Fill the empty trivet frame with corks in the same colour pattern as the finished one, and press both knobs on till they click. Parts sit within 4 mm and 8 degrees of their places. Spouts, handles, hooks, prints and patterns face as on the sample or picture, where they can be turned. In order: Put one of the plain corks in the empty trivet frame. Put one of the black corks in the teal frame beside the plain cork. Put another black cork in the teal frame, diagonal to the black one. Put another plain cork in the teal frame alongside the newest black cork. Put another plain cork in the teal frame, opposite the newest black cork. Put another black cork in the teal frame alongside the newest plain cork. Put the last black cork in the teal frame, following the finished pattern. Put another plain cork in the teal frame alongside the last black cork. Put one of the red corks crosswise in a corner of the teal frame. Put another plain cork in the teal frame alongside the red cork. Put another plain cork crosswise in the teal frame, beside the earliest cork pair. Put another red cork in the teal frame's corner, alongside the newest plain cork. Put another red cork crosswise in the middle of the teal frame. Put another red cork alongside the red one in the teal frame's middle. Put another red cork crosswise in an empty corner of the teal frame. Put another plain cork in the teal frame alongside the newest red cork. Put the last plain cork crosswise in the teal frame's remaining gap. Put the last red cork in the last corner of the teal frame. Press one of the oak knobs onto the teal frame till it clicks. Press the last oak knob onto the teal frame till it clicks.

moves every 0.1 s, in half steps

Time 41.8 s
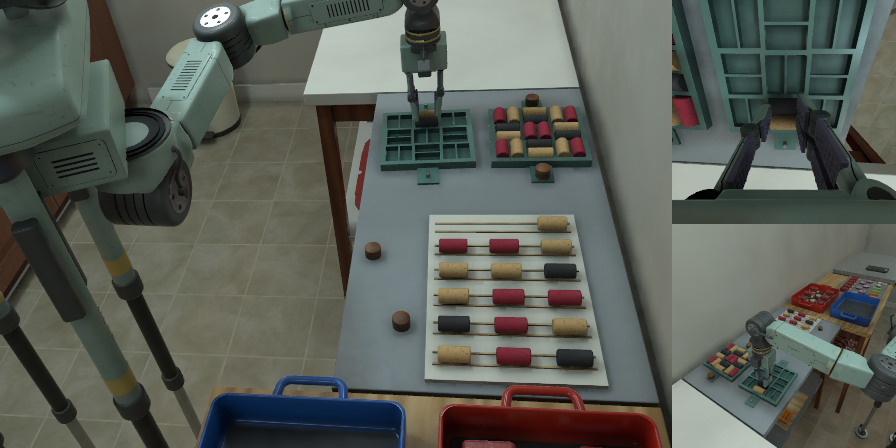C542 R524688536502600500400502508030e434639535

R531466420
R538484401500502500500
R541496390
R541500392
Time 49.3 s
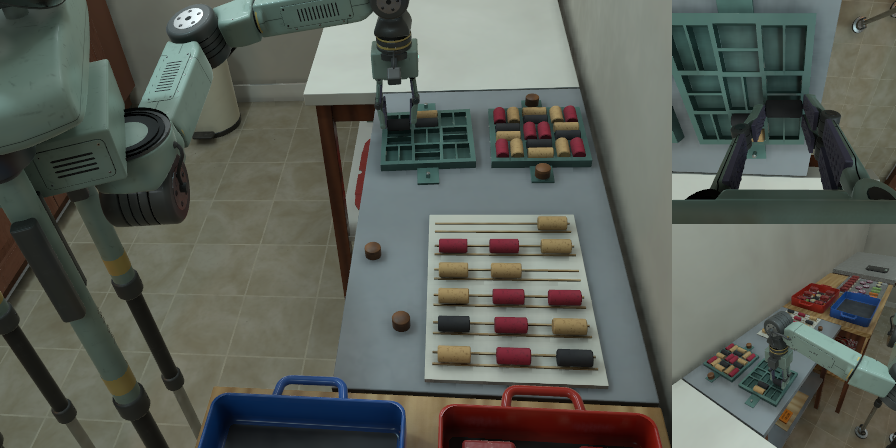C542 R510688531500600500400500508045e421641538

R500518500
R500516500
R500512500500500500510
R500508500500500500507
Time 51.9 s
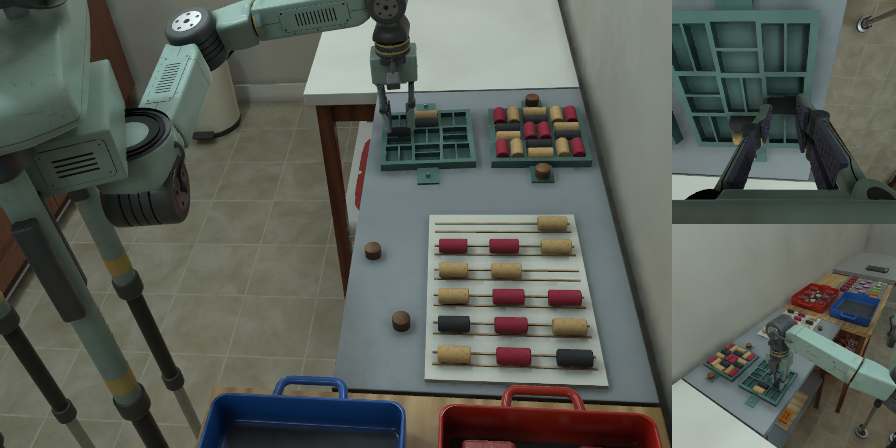C542 R510688530502600500400502508030e419642538

R529450462
R547466438
R560482422500502500500
R566494414
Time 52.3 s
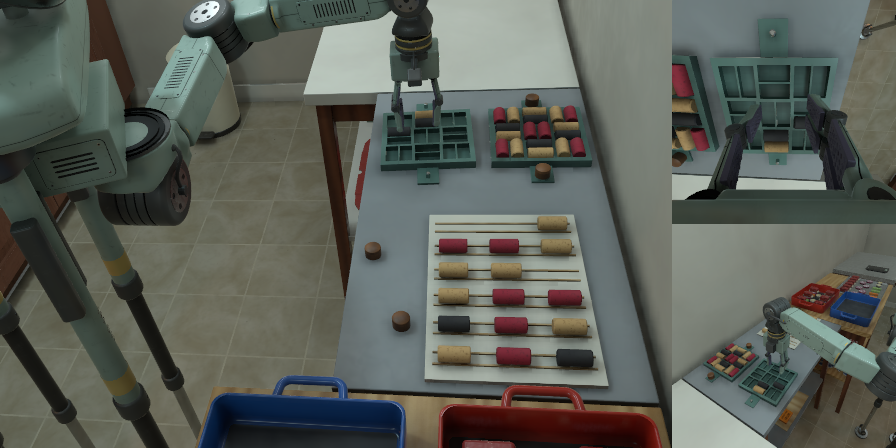C542 R520681517502600500400502509054e430637535

R566498412501502502500
R566500412
R568500411
R566500412
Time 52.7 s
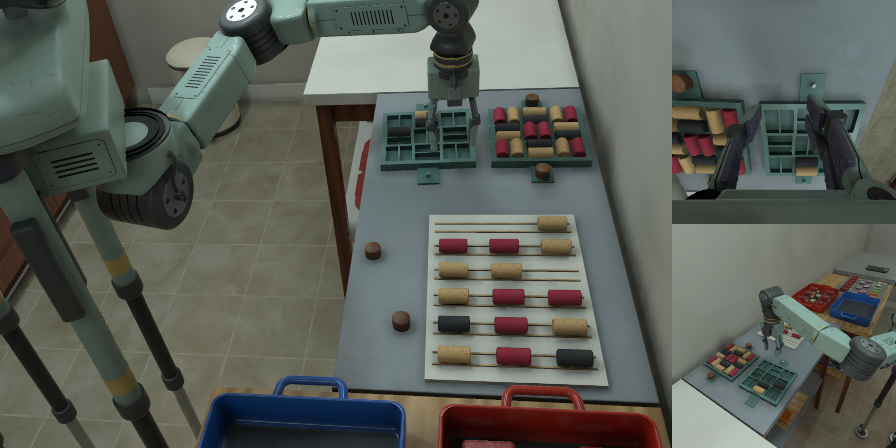C542 R534681498501600500400501509054e447635529

R566500414499502498500
R566500414
R568502411500502500500
R566500412
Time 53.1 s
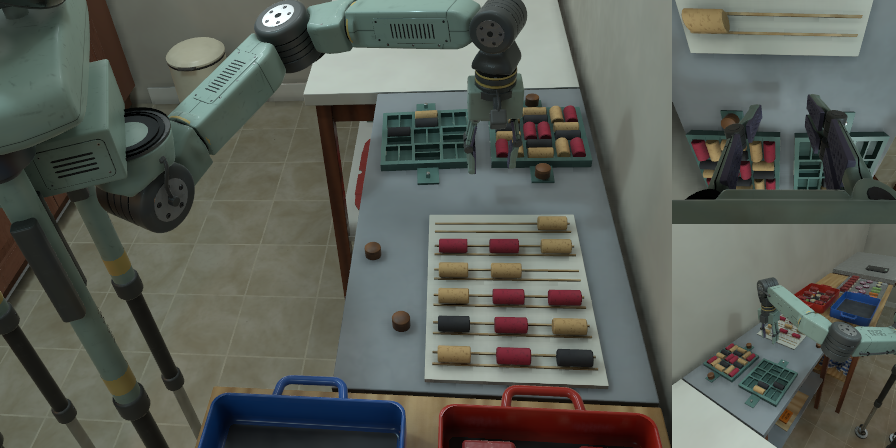C542 R548682480500600500401500511054e464635518

R566500414
R566500414
R563502417500502500500
R557506425
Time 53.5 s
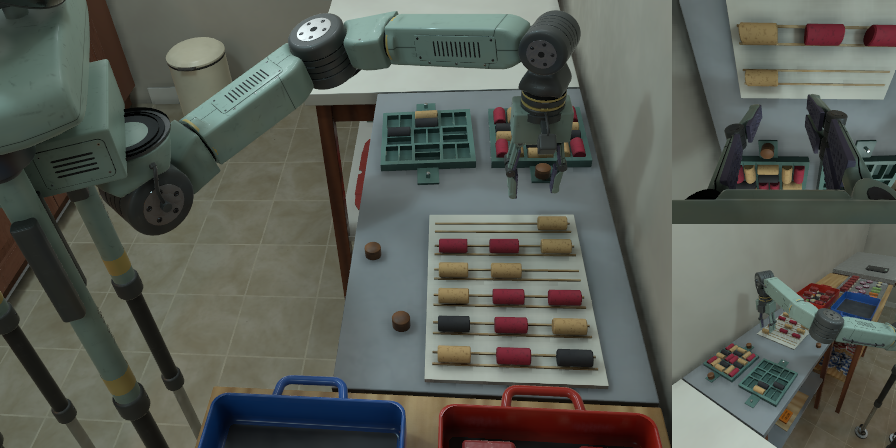C542 R562682462499600500401499511054e480635502

R545510441
R526516467
R512520484
R505516496
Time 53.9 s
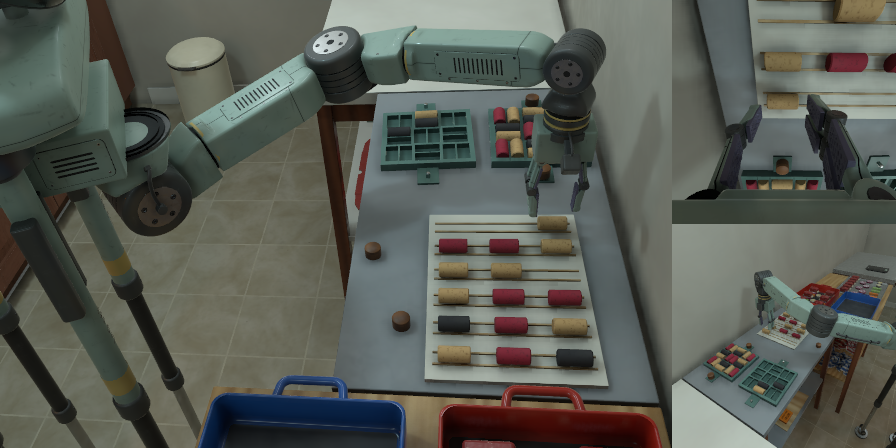C542 R567685455499600501401499511054e486637493

R502508499
hold
hold
hold
R500510500
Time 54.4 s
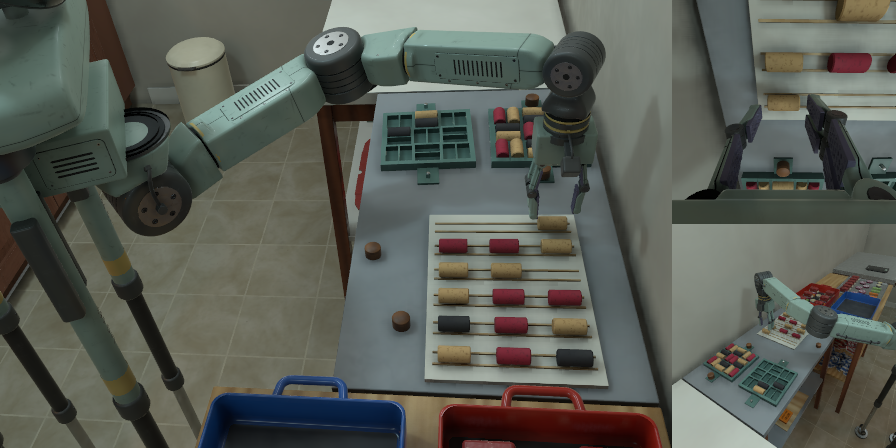C542 R567686455500600500401500511054e486637493

R501518502
R501524502
R501522502
R500516500
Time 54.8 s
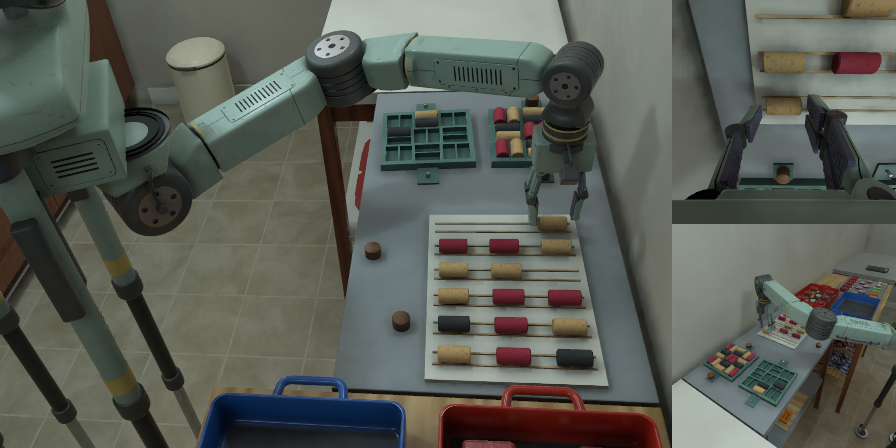C542 R567690455500600500401500512054e486639494

R500510500
R500506500
hold
hold
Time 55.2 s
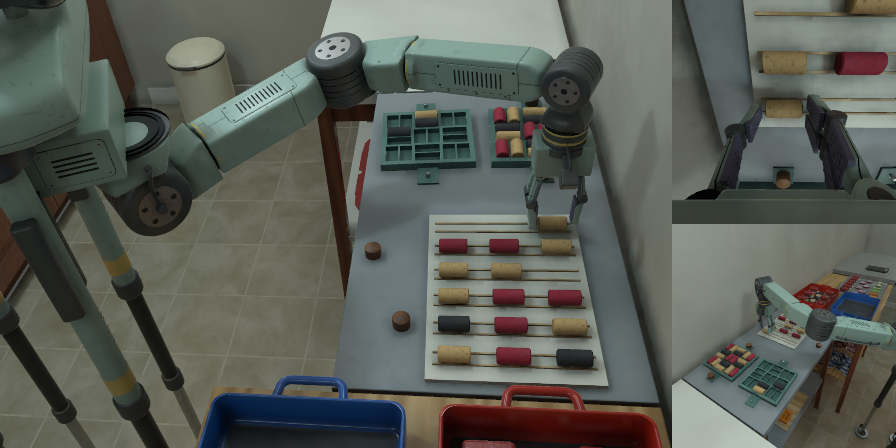C542 R567691455500600500401500511054e486640494

R500498500500500500487
hold
R500500500
hold
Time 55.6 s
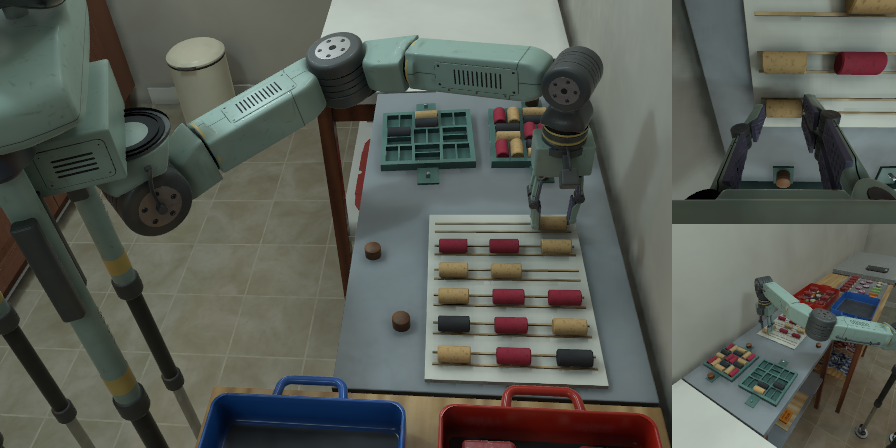C542 R567691455500600500401500511045e486640494

hold
hold
R500494500500500500495
R500482500
R495462506
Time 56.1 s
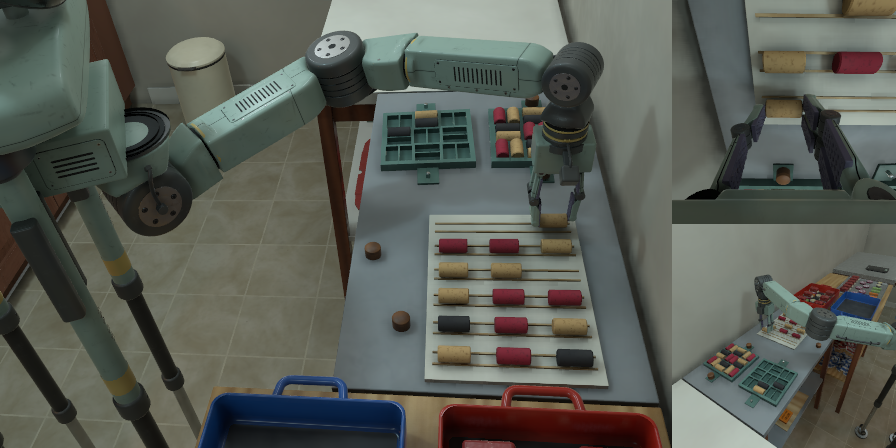C542 R567689455500600500401500511045e486639494

R486444517
R469444536500498500500
R451456560
R437478577
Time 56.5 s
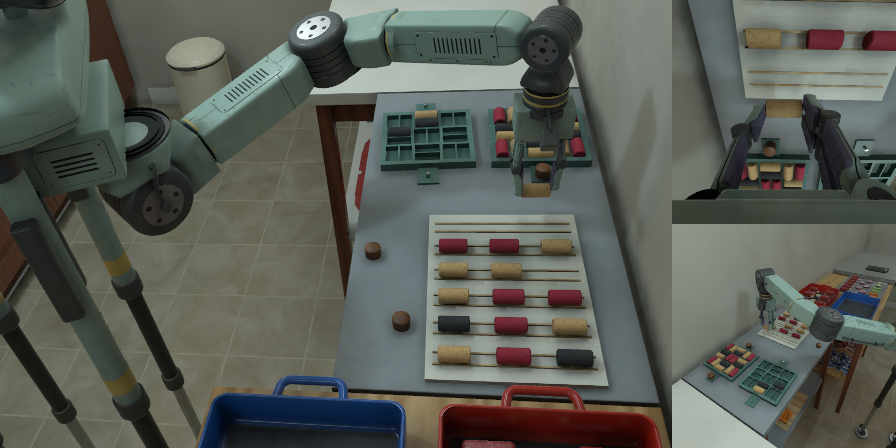C542 R559679465501600501401501511045e480633500

R432492580
R428500582
R427500584499498502500
R430500583
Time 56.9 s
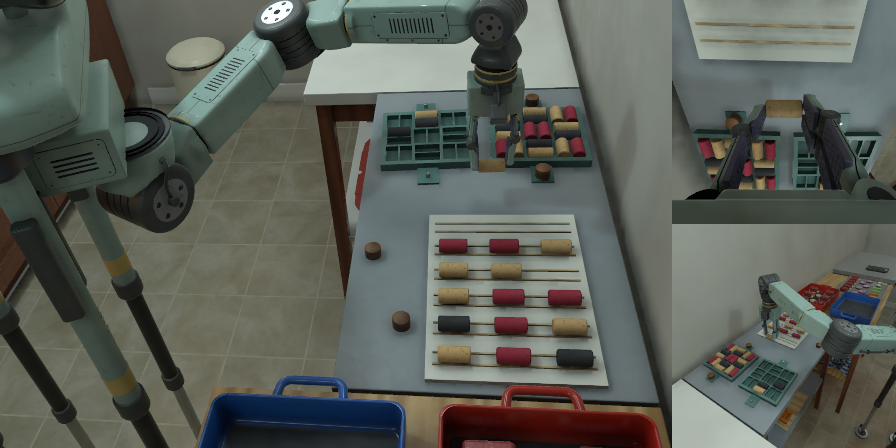C542 R544678482501600500400501510045e465633517

R432502582
R430502583
R429500585501498502500
R432500580
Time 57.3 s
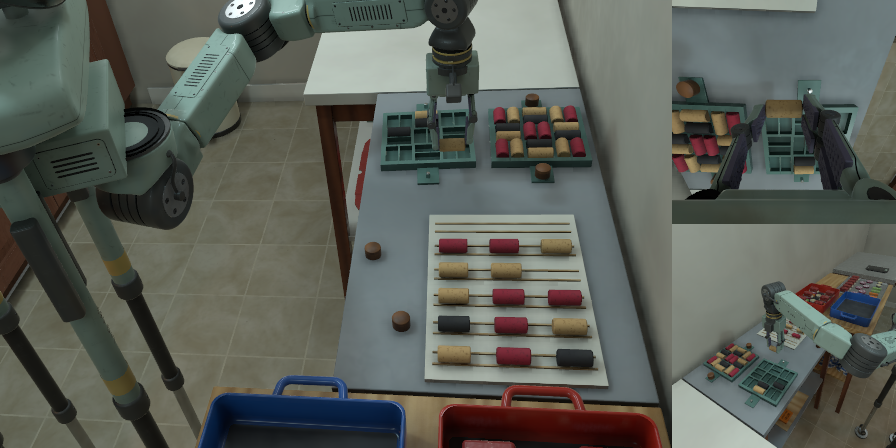C542 R532678497501600500400501509045e448633528

R430502583
R430502583
R432502580500498500500
R438510574
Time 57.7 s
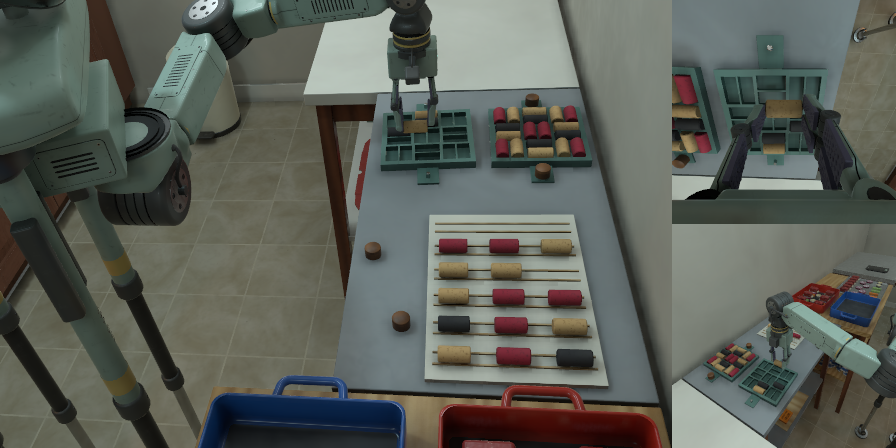C542 R515679517501600500400501508045e430635535

R450522558
R468528539
R485528519
R495522506
